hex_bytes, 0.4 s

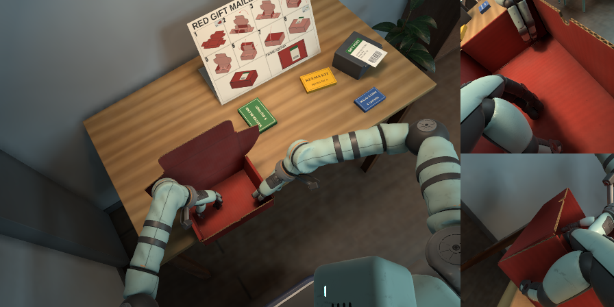R -11 1009 329, -17 98 6, -86 -12 -50, 14, tips 13 27 103, 17 53 104, 3 54 103. L -182 1013 285, -3 97 -23, -80 -16 -58, 39, tips 12 -11 104, 17 -64 104, 4 -60 103. Base. Camera 1811, -11 90 42, 99 12 0

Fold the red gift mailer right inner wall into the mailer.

7FB8017EB76F81981BFFF80A8307E78007F27FF8057CB7FF8008008008008008006D78008008008017DF8067F57AE80F800800800
